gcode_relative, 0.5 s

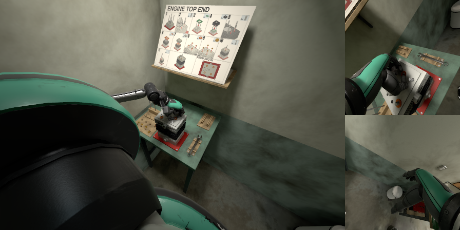R 378 -440 493, 0 0 -100, 100 0 0, 96, tips 15 -12 123, 21 106 124, 4 106 125, -13 107 122, -28 104 102. L 384 337 183, 0 1 -100, -94 35 1, 5, tips 18 -32 107, 18 -60 108, 6 -44 69, -10 -40 61, -21 -39 55. Base. Head 43 45. Camera 64 56 641, 51 48 -71, 68 -73 -1

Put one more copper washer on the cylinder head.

T2 G91 G1 X-0.2 Y-0.1 Z23.9 A0.0 B0.0 C0.0 S0.0
T2 M100 (thumb) -0.3 1.3 0.1
T2 M100 (middle) 0.0 -1.1 -4.2
T2 M100 (ring) 0.1 0.1 -1.7
T2 M100 (little) -0.3 -1.1 -2.1
